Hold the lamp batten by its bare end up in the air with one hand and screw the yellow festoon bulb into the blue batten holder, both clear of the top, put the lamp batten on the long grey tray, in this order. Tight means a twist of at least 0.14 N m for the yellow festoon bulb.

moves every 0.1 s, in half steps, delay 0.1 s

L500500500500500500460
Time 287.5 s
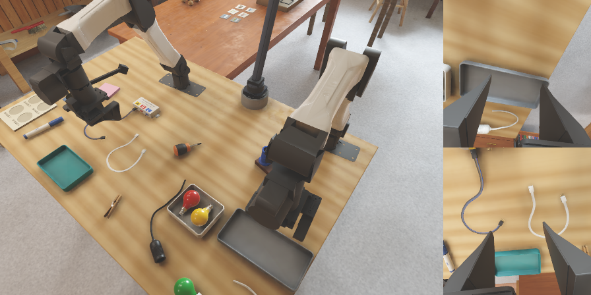C550 R410648407502600502584500446075 L535649326500600501584500446075

R506500496498500498500 L490500503498500500460
R513500489496500496500 L474500508494500502463
R525500478492500494500 L447496515486502505500
R542500463487500491500 L413490525478504507500
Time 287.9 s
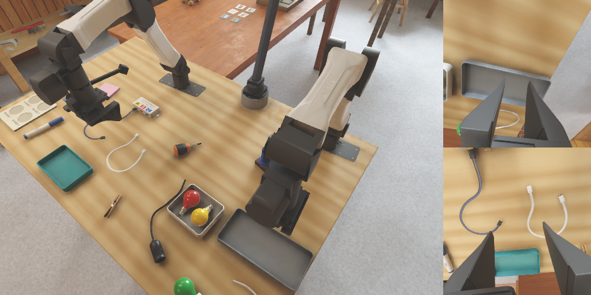C550 R411648406503600500584498446075 L532649327500600500584500446034

R553496453483498487500 L388484533471504514500
R561492448483498483500 L374482538469504518500
R561488448483496483500 L370490538471504520500
R557486448485496485500 L370506538477504517500
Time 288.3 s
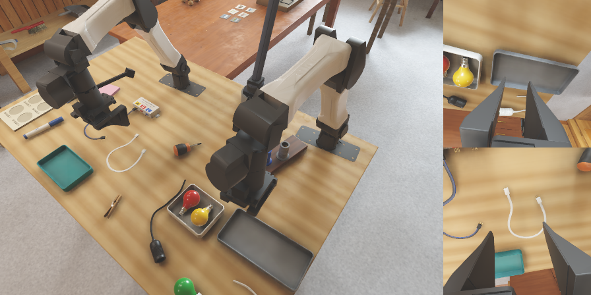C550 R420648398511599492584486447075 L513647332491598484583498444034

R551490451487496487500 L378524537481504515500
R545494455489496489500 L392544535487502513500
R534498466491498491500 L417550525492502508500
R523498479 L447548517
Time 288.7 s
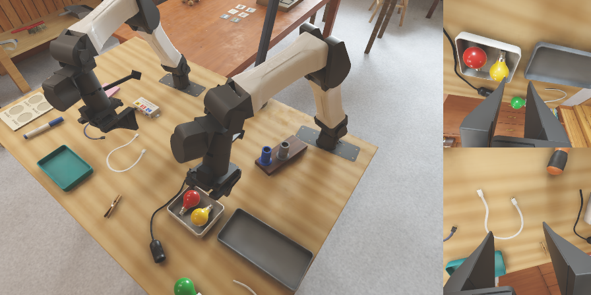C550 R428646391519597485584476451075 L493652338482595474582500443034

R511498487 L473538512
L490524507500500500500
L498514502
hold
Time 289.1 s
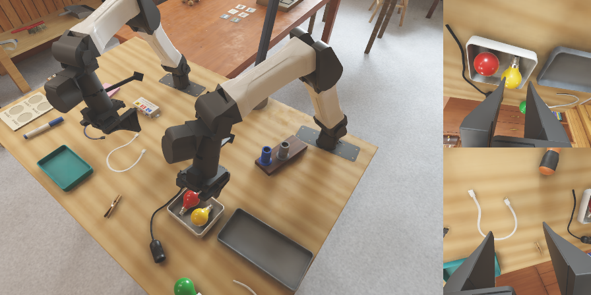C550 R430645389520597484584475451075 L488656340480594474581501442034

L500506500
L498510498
L496518498
L494534498500502498500
L492550496
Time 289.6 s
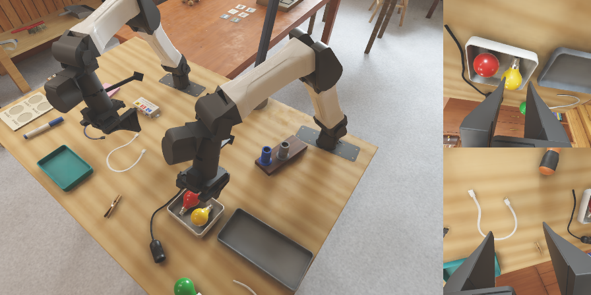C550 R430645389520597484584475451075 L488658340480594474581501442034

L492558496500502498500
L492558496
L494552494500502498500
L494548494
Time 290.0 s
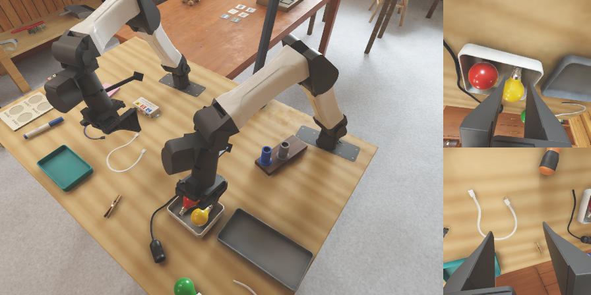C550 R430645389520597484584475451075 L487666339480595474581500441034

L496540496
L498532498
L500522500
hold
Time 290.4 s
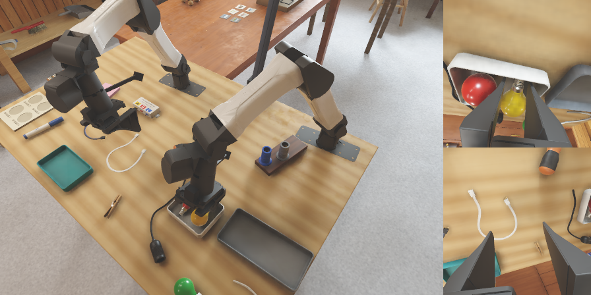C550 R430645389520597484584475451075 L486672338481595474581500441034

hold
L502508500500502500476
L504508498
L506508500
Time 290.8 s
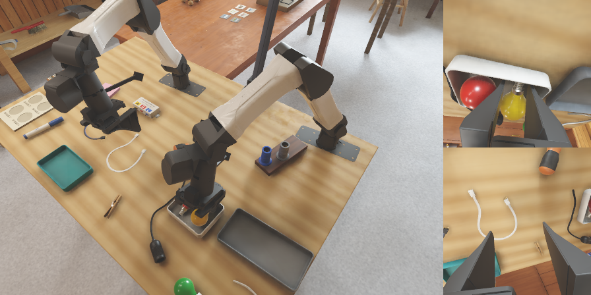C550 R430645389520597484584475451075 L485672338480594474581500441027

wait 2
L508508500502500496494
L508504500
L508494500
R504500496500498498500 L506478500
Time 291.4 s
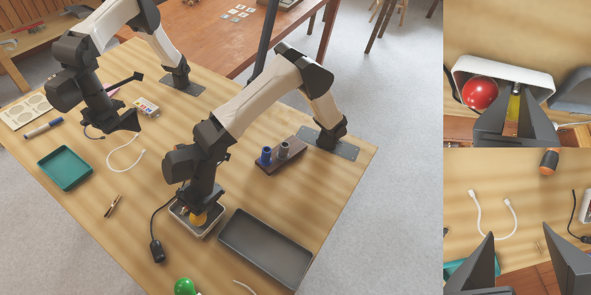C550 R430645389520597484584475451075 L485673338479594474580501440016

R508500496 L504452502498500498500
R514496493498498496500 L504426504494504498500
R535490486495498490500 L517408515482510499500
R559480478493496482500 L526400530470518498500
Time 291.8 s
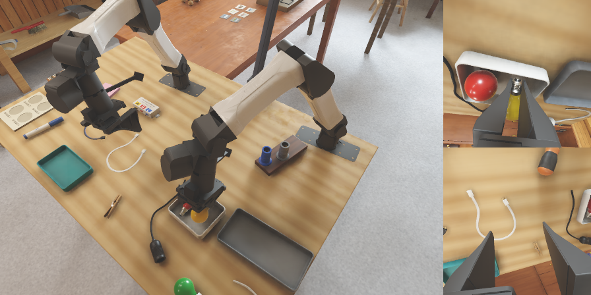C550 R431645389521596484584474452075 L486667339481595474580499440016

R586466471490494475500 L541402548456526495500
R604454466488492471500 L556414559447532491500
R614448465486492467500 L568434562441534490500
R618446465486492465500 L570450560439534490500
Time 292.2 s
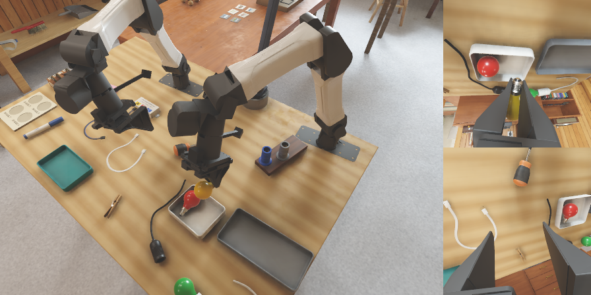C550 R443641384533592480581461456075 L492651346479587456571483432016

R620444469488490463500 L568460556439532492500
R624440466486488461500 L561464554438532494500
R630444466487484459500 L553466551438530496500
R634454468487482459500 L547464549438528496500
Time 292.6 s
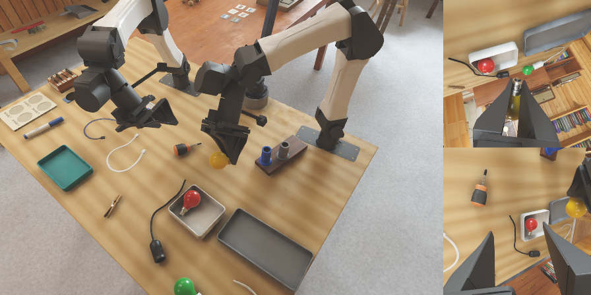C550 R464632379553581475573441464075 L503643356472569433555455430016

R633464472492480460500 L539462548442526498500
R627470478492478462500 L533460544448522499500
R603474486494480470500 L524466535460518500500
R578482493497484478500 L518474525472512502500
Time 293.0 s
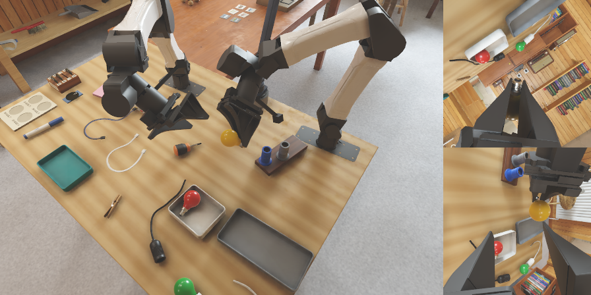C550 R486625374573565478560424476075 L510638365461544419544432441016

R546488497 L509484515484506503500
hold
R510500497500498496500 L502494502
hold
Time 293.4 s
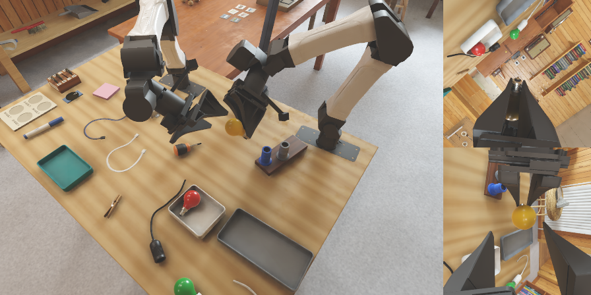C550 R495622373580558482555418481075 L512635368457534417541425448016

hold
R512504495
R522506493502498500500
R533512488502498502500
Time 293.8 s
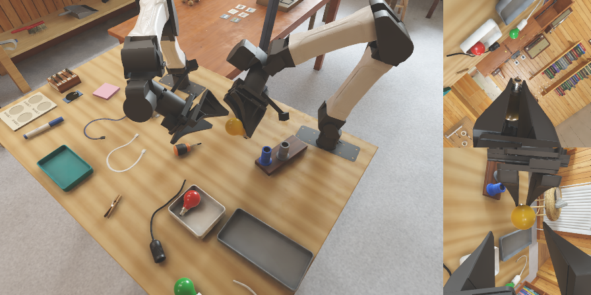C550 R496622373580557482554418482075 L512634368456534417542426448016

R543516485502496502500
R545520485
R543522487
R533518490
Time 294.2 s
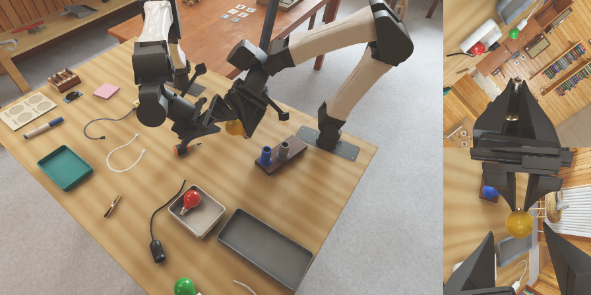C550 R502625371580557485555418481075 L512634368456534417542426448016

R524518493
R514516497502500502500
hold
hold
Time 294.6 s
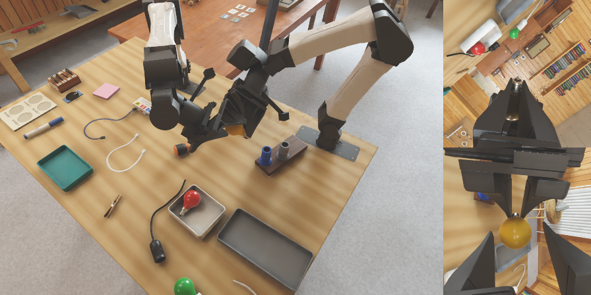C550 R507626370580557484555418482075 L512634368456534417542426448016

hold
R502508498502500500465
hold
hold
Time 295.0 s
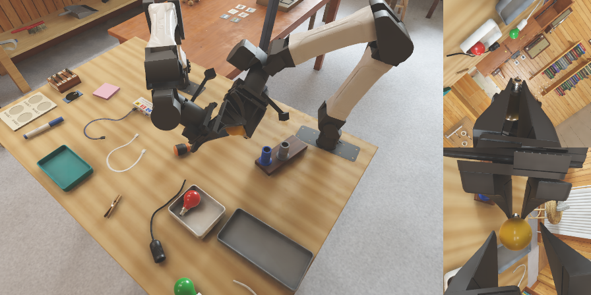C550 R507627370580557484555418482056 L512634368456534417542426448016

hold
hold
hold
R504506500502500500495
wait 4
R502506498 L502498500498502500540
L502498500498502500540
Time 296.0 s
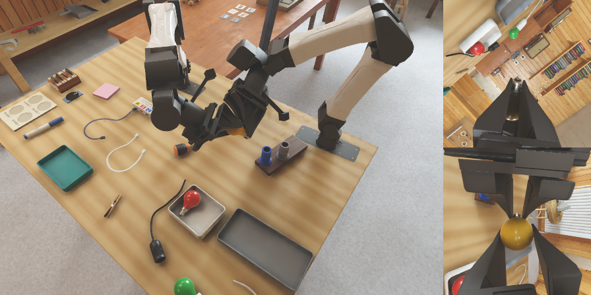C550 R507627370580558484555419482043 L512634368457534417542425448018

R504504500 L500498502498500500540
L500498502498500500525
hold
hold
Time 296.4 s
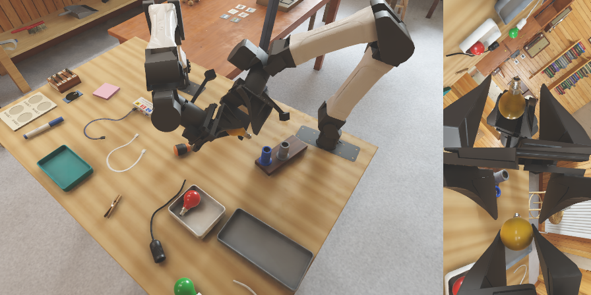C550 R507627370580558485555419482043 L512634368456533417541425448075

R496498500500500500500 L504500504500500500500
R486492501498498500500 L513498511
R476488505492494504500 L523500519508500498500
R462486506483490509500 L533504522520500495500
R454492505469484518500 L541508520536498494500
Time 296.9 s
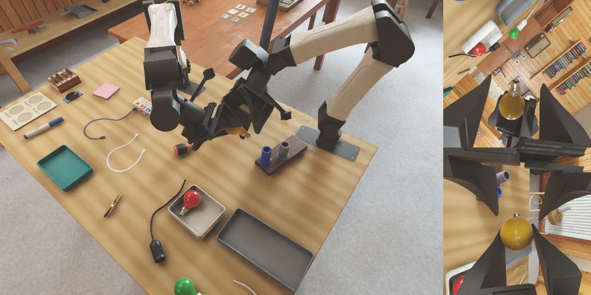C550 R505626370580558485556419483043 L514635370456535417540425447075

R454502505457476525500 L547514515550494491500
R458506507450468529500 L551516517559492488500
R460504506446464531500 L557516517563486486500
R460502502444462533500 L561516522563482486500
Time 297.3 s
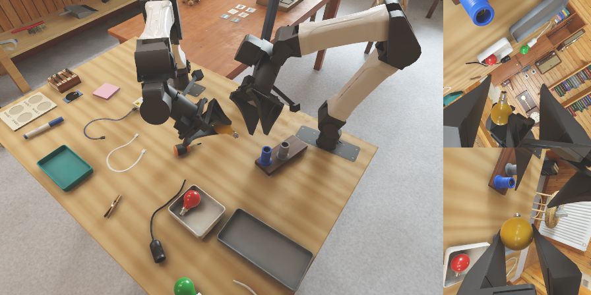C550 R498627371574565482566426507043 L521637373460557428538438431075

R462502502446462533500 L564516526563478486500
R466504502448460535500 L570520532563476484500
R470506502450456535500 L575524540561472484500
R476506501452454535500 L577530547559468482500
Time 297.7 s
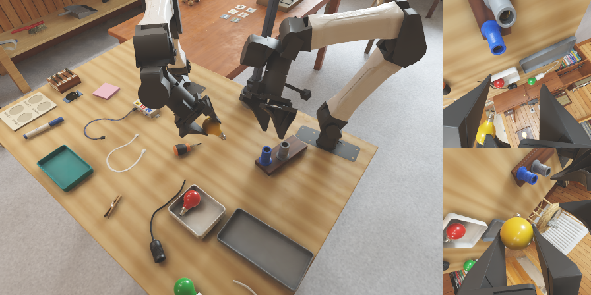C550 R492628372565572476573448544043 L532640376474583450542463417075

R478504499454454535500 L577534553559464480500
R480502499456454535500 L580544557559462478500
R484500499458456533500 L578552561555464479500
R486498499466464528500 L566558556547468483500
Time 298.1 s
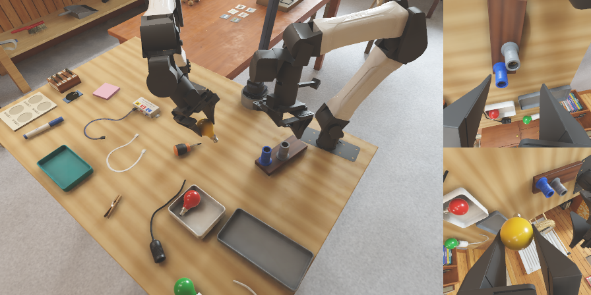C550 R488630372557578473565478573043 L545646385491597478556487418075

R490498499473472522500 L549568545535476488500
R494496498483482513500 L532568530521484491500
L517560517512492495500
R500496500 L506542506
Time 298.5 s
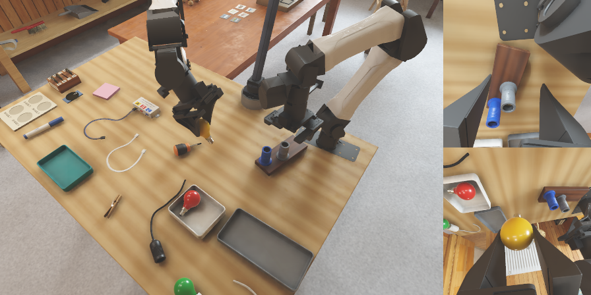C550 R486630371551581470552499585043 L554657393502600500567499425075

L502524502
hold
hold
hold
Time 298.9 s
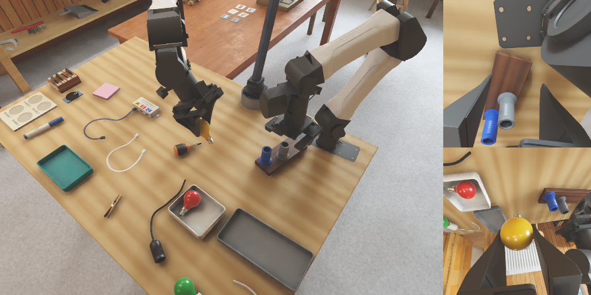C550 R486630371551581470551500586043 L555662393502600502568500426075

L498510506502502502500
L497518510506504504500
L497530514508506506500
L495538516508508508500
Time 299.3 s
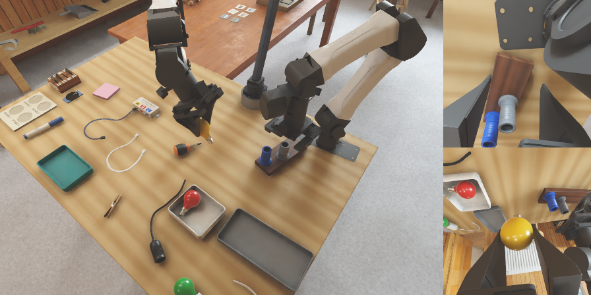C550 R486630371551581470551500586043 L555664394501600504567502426075

L495544514506506508500
L496544508
L500536504
L500526502502502500500
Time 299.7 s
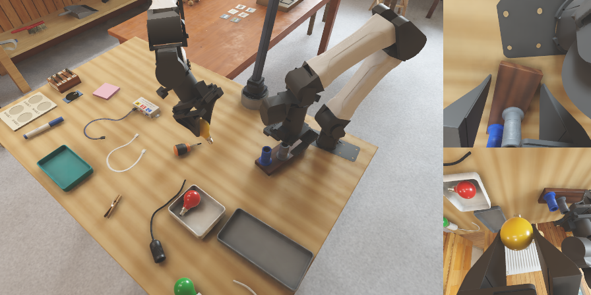C550 R486630371551581470551500586043 L554671396497600507565507424075

L500516502
hold
L502504502
hold
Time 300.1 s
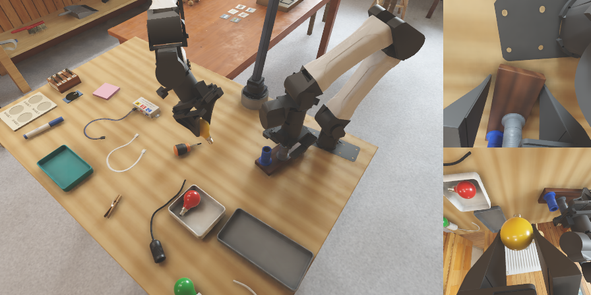C550 R486630371551581470551500586043 L554673396497600507565507424075

L502502504502502500497
hold
L502502502500500500497
hold
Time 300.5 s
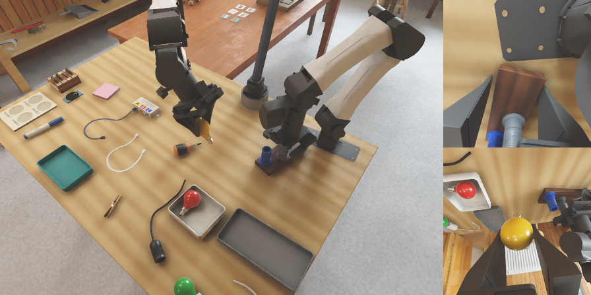C550 R486630371551581470551500586043 L554673396498600508564507424069

L500502500500500500497
hold
L502502502502500500497
hold
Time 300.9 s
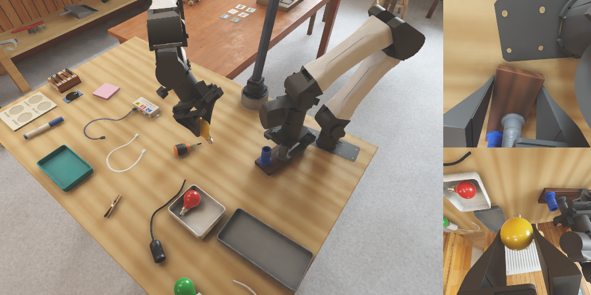C550 R486630371551581470551500586043 L554673396497600507564507424064

L502500502500502500500
L500494500
L500484496498502502500
L496468492496504506496
L493452488492504508509
L489440485491504511500
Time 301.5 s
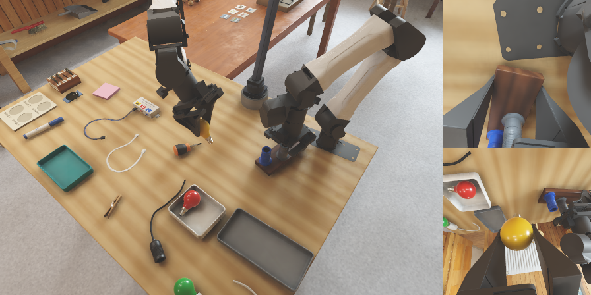C550 R486630371551581470551500586043 L554671396497600507563507423064

L485434479489504513500
L481434477489504515500
L476436475489502515500
L472440474489500517500
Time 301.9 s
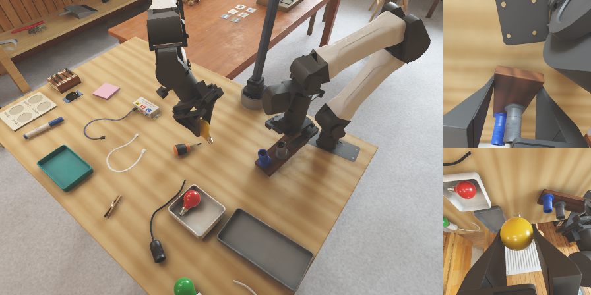C550 R486630371551581470551500586043 L552661393491600501561507421064

L470444474489500517500
L473456478489500515500
L477468481
L485480487
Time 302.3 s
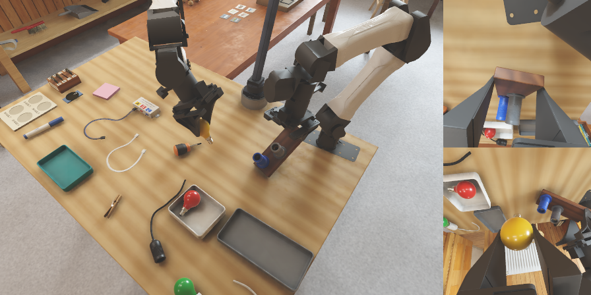C550 R486630371551581470551500586043 L548653389484599496560507421064

L490488493496500504500
hold
hold
L494496494498498502490
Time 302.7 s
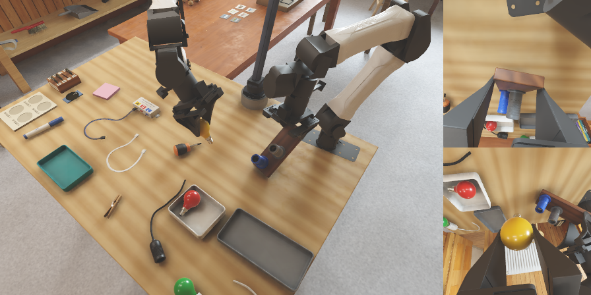C550 R486630371551581470551500586043 L547651388482598495560507420064

L494492494498498504500
L494482496496500506500
L492466496495500510500
R502494500496498502500 L490438493493500518500
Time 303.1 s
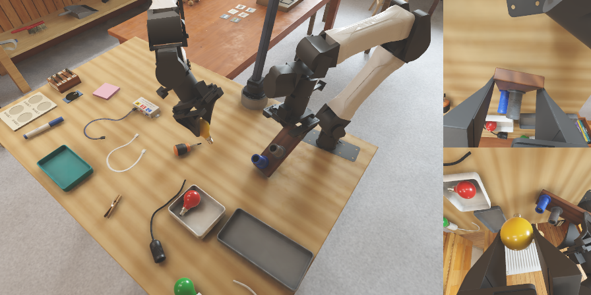C550 R486630371551581470551500586043 L547650388482598495560507421063

R502494500492494504500 L485416489490504527500
R502492502487484511500 L478410475484512531500
R502488504481472517500 L472416460480522529500
R504480506474458526500 L464432440474530526500
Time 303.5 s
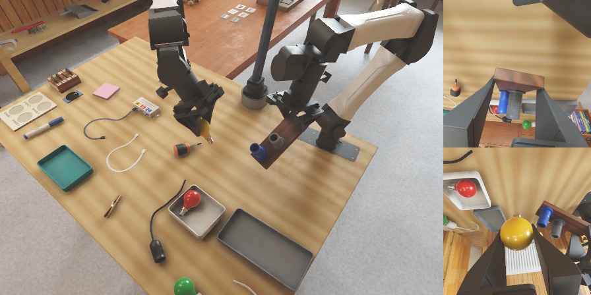C550 R486630372550581469548504588043 L546639387472595491558510419063

R505474510470450532500 L459446424469534522500
R505466514468444536500 L454464411465536516500
R507460516466442536500 L450476401465536512500
R507456518466442536500 L450488399464538508500
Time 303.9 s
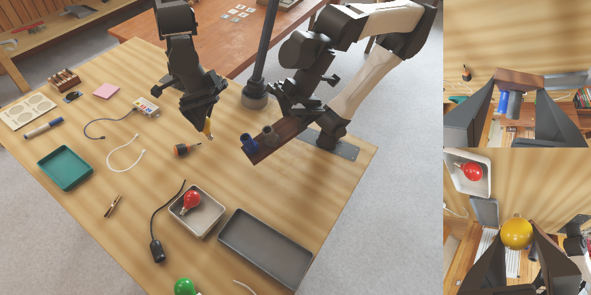C550 R486627373544584469521525595043 L541631376460590484541502409063

R509454517466442536500 L454498401466540504500
R509460513468442538500 L455504413466546502500
R510466507468442538500 L455508427468550500500
R512478499470444538500 L455510449468556498500
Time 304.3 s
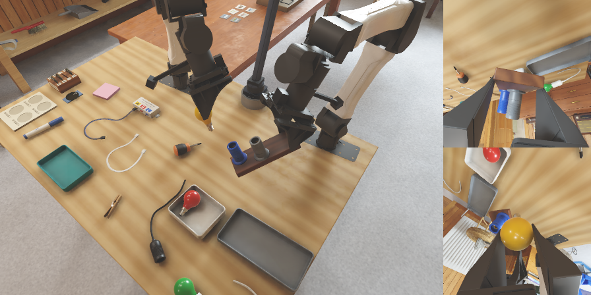C550 R488620375537586466481543588043 L535632361456587479518485403063

R512486495474448536500 L456508467472558498500
R509492491480458529500 L463504478478548499500
R508494492483468521500 L467498488482538501500
R504494494489482513500
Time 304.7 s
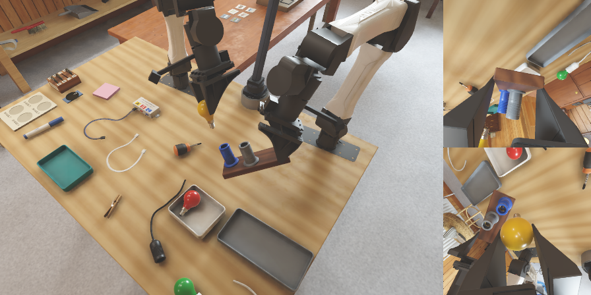C550 R490617374529588463447547570043 L529635355453586481486472405063

L482492495
hold
hold
R504498496496498498500
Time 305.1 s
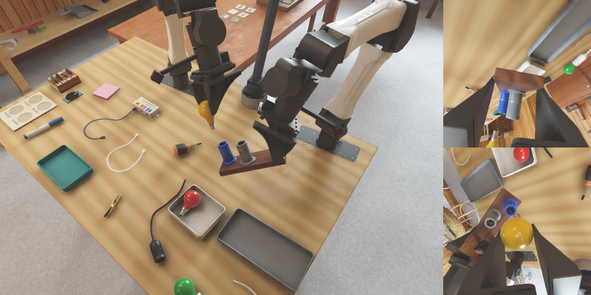C550 R490617374527588462439546564043 L528636355453586482478469408063

R506504494496498496500
R511514487498496494500
R517522483497494490500
R519526479497494488500
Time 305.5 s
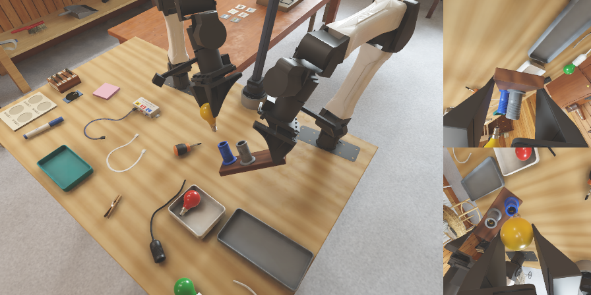C550 R491619373530587462440548563043 L528636355453586482478469408063

R517530477497496490500
R513526481500496492500
R509520485500496494500
R505514490500498496500
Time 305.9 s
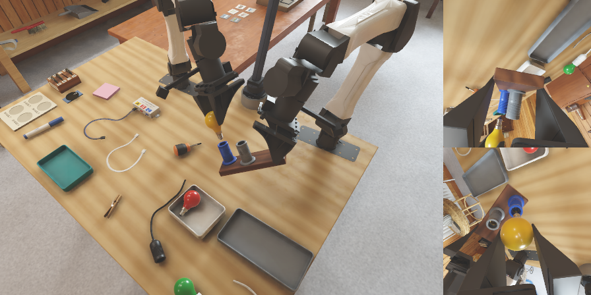C550 R494623369536585462441553561043 L528636355453586482478469408063

hold
hold
hold
R502508496
R502512494
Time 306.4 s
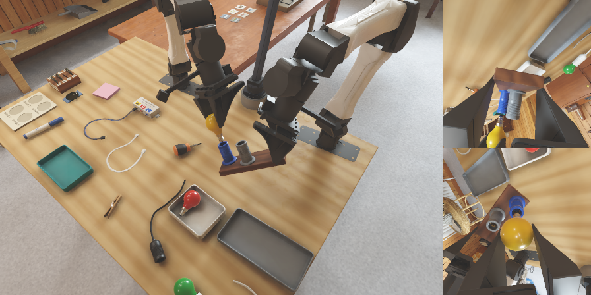C550 R494624369537585462441553561043 L528636355453586482478469408063

R504516492500500498500
R505518490
R507522488
R507524488
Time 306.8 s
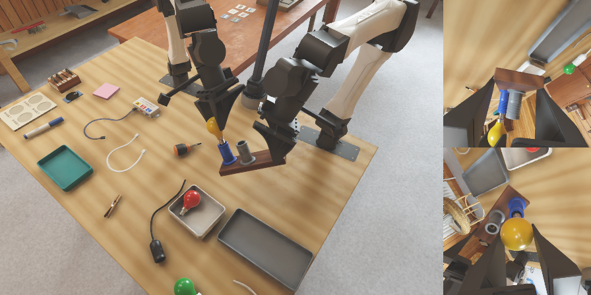C550 R495626368537584462441554560043 L528636355453586482478469408063

R505520490
R506516494
hold
hold
